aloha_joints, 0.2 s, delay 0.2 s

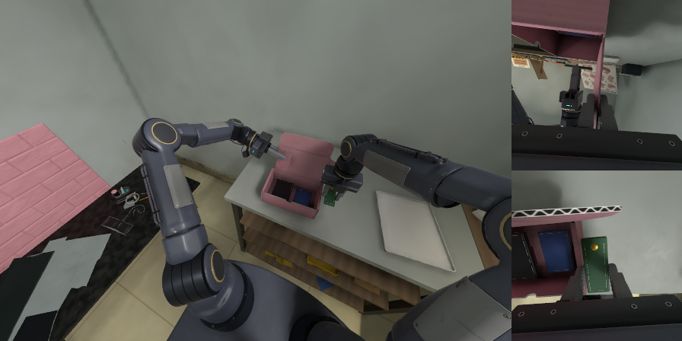R joints -26 34 -1 90 -19 66 30, 470 -60 103, 1 0 -100, 6 -100 0, 35. L joints 36 43 33 79 33 74 71, 533 152 154, 1 -96 -27, 100 2 -4, 7. Torso joints 386. Base. Camera 44 35 618, 60 29 -75, 43 -90 0
[0.631, 0.757, 0.578, 1.387, 0.576, 1.299, 1.240, 0.06, -0.451, 0.586, -0.020, 1.563, -0.339, 1.157, 0.532, 0.32, 0.386, 0.000, 0.000, 0.000]

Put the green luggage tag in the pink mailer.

[0.632, 0.758, 0.579, 1.387, 0.578, 1.300, 1.240, 0.04, -0.555, 0.748, 0.028, 1.461, -0.350, 1.147, 0.694, 0.28, 0.387, 0.000, 0.000, 0.000]
